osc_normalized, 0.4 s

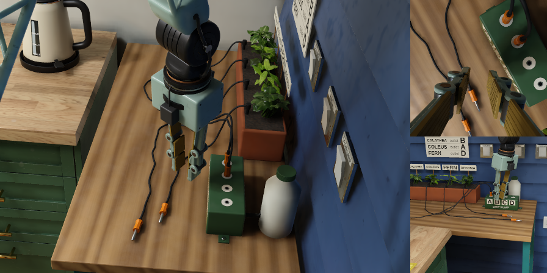R 569 -332 113, 16 -3 -99, -60 -79 -7, 32. Camera -330 -349 843, 81 -2 -59, 3 -100 7

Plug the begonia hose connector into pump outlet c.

[-0.002, 0.120, -0.096, 0.120, 0.288, 0.299, 0.63]
